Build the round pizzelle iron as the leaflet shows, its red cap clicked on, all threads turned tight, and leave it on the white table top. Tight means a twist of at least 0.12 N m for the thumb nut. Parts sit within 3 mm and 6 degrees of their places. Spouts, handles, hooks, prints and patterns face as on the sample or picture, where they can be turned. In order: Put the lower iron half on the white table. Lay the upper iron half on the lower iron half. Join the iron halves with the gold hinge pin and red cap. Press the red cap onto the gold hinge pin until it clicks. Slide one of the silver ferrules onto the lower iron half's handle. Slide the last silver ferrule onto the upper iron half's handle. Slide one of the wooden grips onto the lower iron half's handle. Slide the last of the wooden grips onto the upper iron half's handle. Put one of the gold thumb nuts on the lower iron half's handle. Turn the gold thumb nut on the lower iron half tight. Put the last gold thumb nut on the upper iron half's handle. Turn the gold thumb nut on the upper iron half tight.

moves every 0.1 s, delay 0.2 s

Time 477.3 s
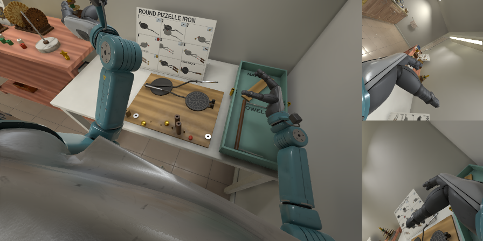C559 R563598348421486560561496579096t515488623i521606624m504606625e569606231 L437545369491483598598479505096t515512623i521394624m504394625e440606288 E526559

hold
B500503501
B501512503
B502523505
B502535508
B502545510
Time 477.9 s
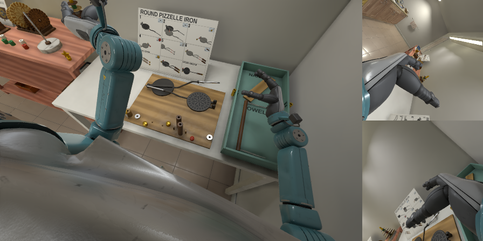C559 R563598349421486560561496579096t515488623i521606624m504606625e569606231 L437545369491483598598479505096t515512623i521394624m504394625e440606288 E526559

B503552512
B504558513
B504562514
B503564514
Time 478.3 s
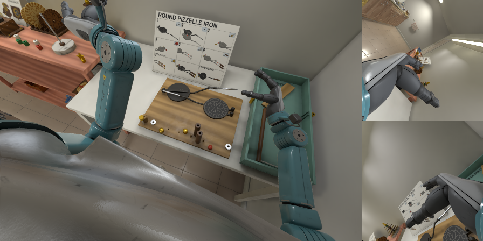C559 R563598349421486560561496579096t515488623i521606624m504606625e569606231 L437545369491483598598479505096t515512623i521394624m504394625e440605288 E526559

B503563514
B503560514
B503555513
B503548511
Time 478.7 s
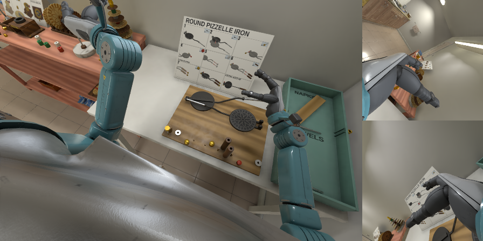C559 R563597348421486560561496579096t515488623i521606624m504606625e572606229 L437545369491483598598479505096t515512623i521394624m504394625e444605286 E526559

B503540509
B502530507
B501519505
B500508502
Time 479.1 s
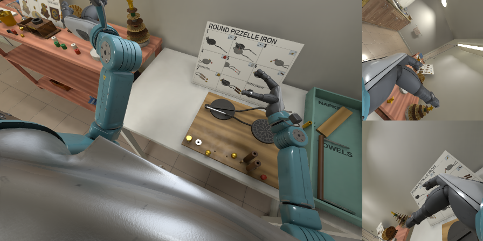C560 R563597348421486560561496579096t515488623i521606624m504606625e571606230 L437546369491483598598479505096t515512623i521394624m504394625e442605287 E526559

hold
hold
hold
hold
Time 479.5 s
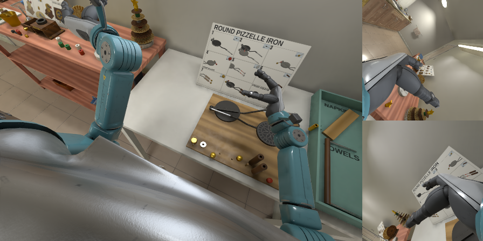C559 R563598349421486560561496579096t515488623i521606624m504606625e569606231 L437545369491483598598479505096t515512623i521394624m504394625e440606288 E526559

hold
hold
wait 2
R500499500e503504499 L500499500e502503504
Re506508498 Le503506508
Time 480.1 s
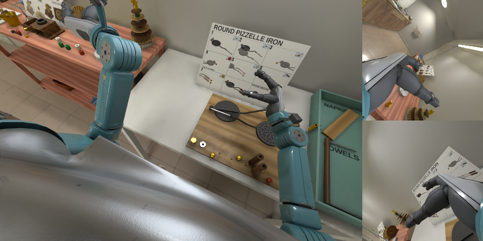C559 R563598348421486560561496579096t515488623i521606624m504606625e569606231 L437545369491483598598479505096t515512623i521394624m504394625e440606288 E526559

Re509511498 Le504508511
Re511513498 Le505509514
R500499500e513515498 Le506511516
Re516516498 Le507511519
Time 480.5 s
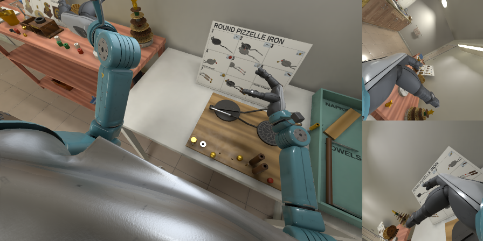C559 R563595348421486560561497579096t515488623i521606624m504606625e571606230 L437542368491483598598479505096t515512623i521394624m504394625e441605290 E526559

Re519516498 Le507512521
Re522516499 L500499500e508512523
Re523515500 Le509511524
R500499500e520515501 Le509510524
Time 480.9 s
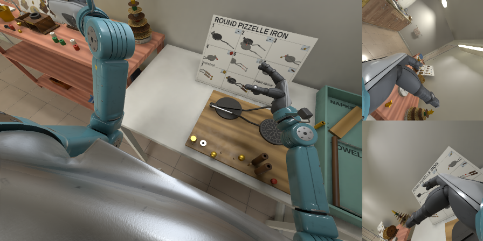C559 R562586346421486560561497579096t515488623i521606624m504606625e579605227 L436534366491483598598479505096t515512623i521394624m504394625e443602298 E526559

Re512518503 Le509509524
Re502522504 Le509508524
Re495524506 Le509507524
Re492523506 Le508506522
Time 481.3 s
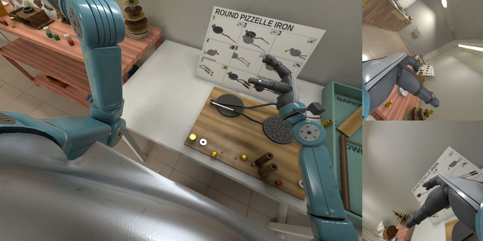C559 R561578343421486560561496579096t515488623i521606624m504606625e583603225 L435526363491483598598479505096t515512623i521394624m504394625e445597303 E526559

R500500500e493520506 L500500500e507505518
Re495516505 L500501500e505504515
R500501500e496512504 Le504503512
Re497509503
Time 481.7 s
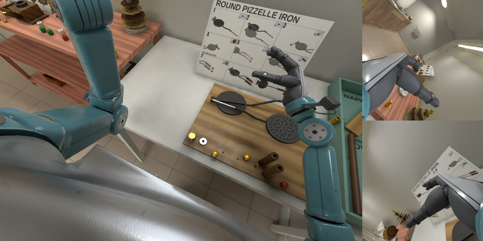C559 R559570341421486560561497579096t515488623i521606624m504606625e579604225 L433517361491483598598479505096t515512623i521394624m504394625e447592310 E526559

hold
hold
hold
hold
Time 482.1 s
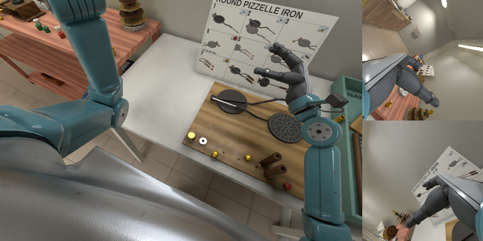C560 R559566339421486560561496579096t515488623i521606624m504606625e577604225 L433514360491483598598479505096t515512623i521394624m504394625e448589312 E526559

hold
Li499500500m500504500
Li498500500m500524497
Li496500500m501550480
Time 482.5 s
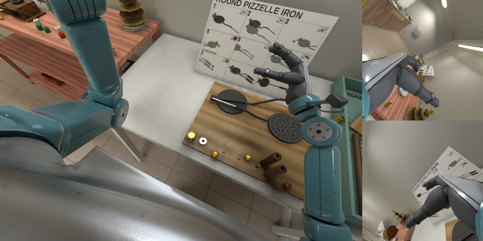C559 R559566340421486560561496579096t515488623i521606624m504606625e577604225 L433514360491483598598479505096t515512623i521394624m504394625e448589312 E526559

Li495500500m502554456
Lm501533457
Lm501512475
Lm501503492
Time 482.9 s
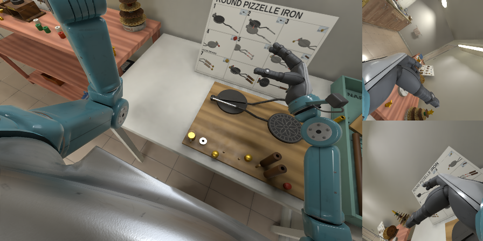C559 R559567340421486560561496579096t515488623i521606624m504606625e577604225 L433514360491483598598479505074t515512623i516395624m505451593e448589312 E526559

Lm501501495
Lm500500496
Ri499500500m500496500
Ri497500500m500476497
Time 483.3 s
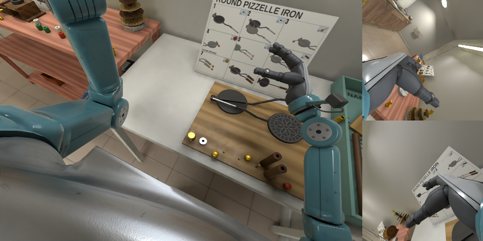C559 R559567340421486560561496579096t515488623i521606624m504606625e577604225 L433514360491483598598479505071t515512623i515396624m506456576e448589312 E526559

Ri496500500m501450480
Ri495500500m502446456
Rm502467457
Rm501488475
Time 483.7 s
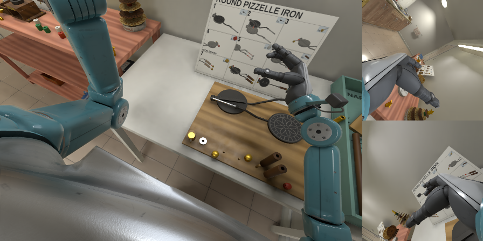C559 R559567340421486560561496579077t515488623i517605624m505555604e577604225 L433514360491483598598479505071t515512623i515396624m506456575e448589312 E526559

Rm500497492
Rm500499495
hold
hold
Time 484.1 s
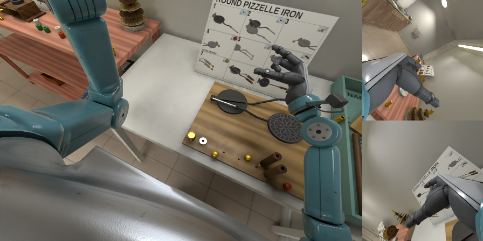C559 R559567340421486560561496579072t515488623i515605624m506543577e577604225 L433514360491483598598479505071t515512623i515396624m506456575e448589312 E526559

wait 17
L500499500t500498501i500503501e505500501
Lt500493501i500509501e509500500
L500499500t500488501i500513500
Lt500487501i500509500
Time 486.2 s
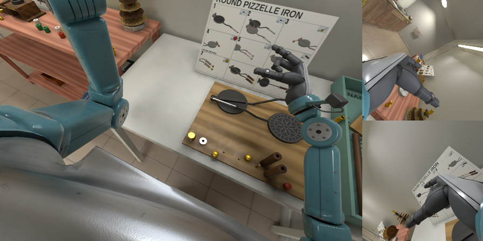C559 R559566339421486560561496579072t515488623i515605624m506544575e577604225 L433514360491483598598479505070t515512623i515397625m506456575e449589312 E526559

Li500505498
Lt500495499i500506499
Lt500497498i500511499
Lt500492499i500512500
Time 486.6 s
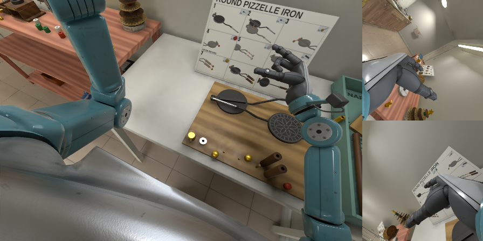C559 R559566339421486560561496579072t515488623i515605624m506544575e577604225 L433514359491483598598479505048t515497626i515411625m506456575e450589312 E526559

Lt500490499i500511500
Lt500489500i500504500
Lt500489500i500504500
L502500501499501501500t500492500i500510499m500500498
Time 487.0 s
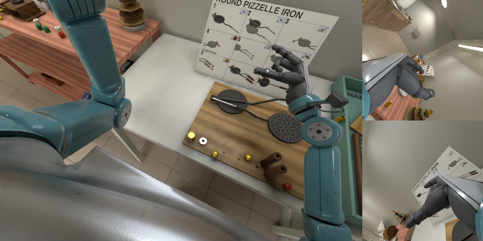C559 R559566339421486560561496579072t515488623i515605624m506544575e577604225 L433514359491483598598479505035t515490624i515424625m506456575e450589312 E526559

L505500504498502503500t500501500i500501500m500500499
L510500507496504505500t500498500i500499500
L516501511493506508500t501488498i501510498m500500499
L521502514491507512500t502475494i503523493m500500497
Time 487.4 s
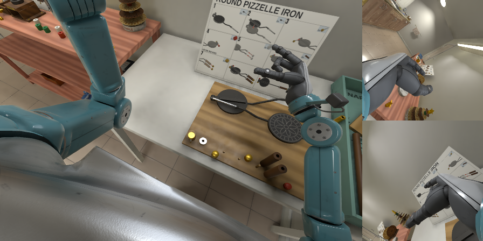C559 R559566339421486560561496579072t515488623i515605624m506544575e577604225 L434514360492484598598481504022t515480624i516431625m506456573e450589312 E526559

L527503516489509515500t500498500i500501500m500500501
L532505518487512518500t499509502i498488503e504497503
L537507519486514521500e505497503
L542509519485515524500i499493501e504496503
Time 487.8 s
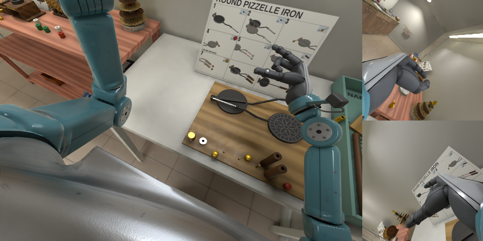C559 R559566339421486560561496579072t515488623i515605624m506544575e577604225 L443515366504497600600497496000t516465621i517444621m506457572e450588313 E526559

L546511518484517528500e503495504
L550515517484519531500t500501500e503494505
L553519515484521534500t500501500e502494505
L556522512485522537500e503493505
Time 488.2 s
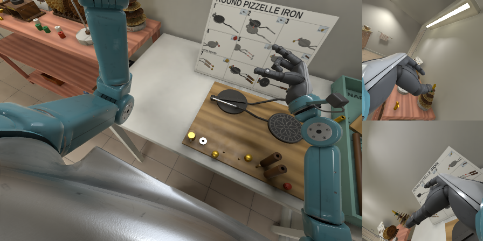C559 R559566339421486560561496579072t515488623i515605624m506544575e577604225 L461520374522524595592527472020t515478624i515428625m506456574e452586315 E526559

L556525508486524540500e503493505
L556529504487526542500e503493506
L554532500488528544500e503492506
L552535496490530546500e503491506
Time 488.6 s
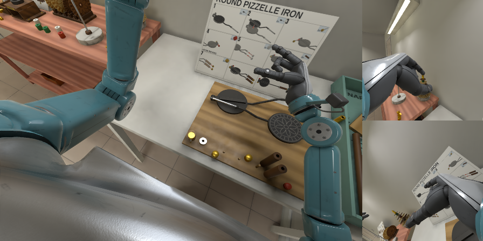C559 R559566339421486560561496579072t515488623i515605624m506544575e577604225 L484530379527558577554558438021t515478624i515428625m506456574e454583317 E526559

L548536492492532546500e503491506
L544538490493534546500e503491506
L540539488495536546500e504491506
L535539486496538545500e504491506
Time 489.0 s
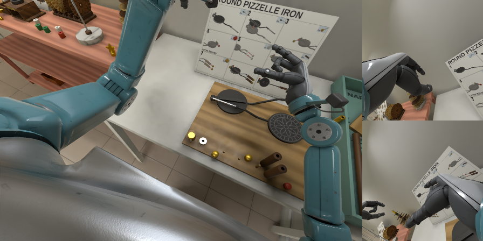C559 R559566339421486560561496579072t515488623i515605624m506544575e577604225 L506546377508581558481559421021t515478624i515428625m506456574e455579320 E526559

L531539484497540544500e503490506
L526538484498541541500e503490506
L522538484498542539500e502491505
L518536484498543536500e503490505
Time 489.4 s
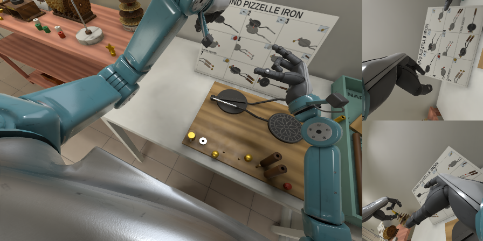C559 R559566339421486560561496579072t515488623i515605624m506544575e577604225 L520562371482581556416518448021t515478624i515428625m506456574e457575322 E526559

L515534484498544532500
L512533484497543529500
L509531485497543526500
L507529485496542522500
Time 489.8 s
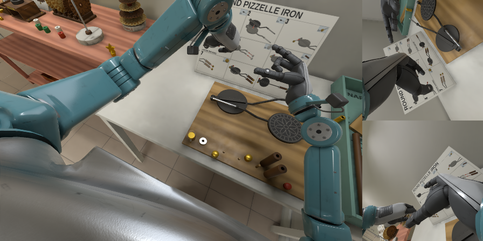C559 R559566339421486560561496579072t515488623i515605624m506544575e577604225 L528577365480571567406467507021t515478624i515428625m506456574e458571325 E526559

L505527486495541518500e501491505
L504525486494539516500e501490505
L502522487493537513500e502490504
L502520487493534510500e502492503
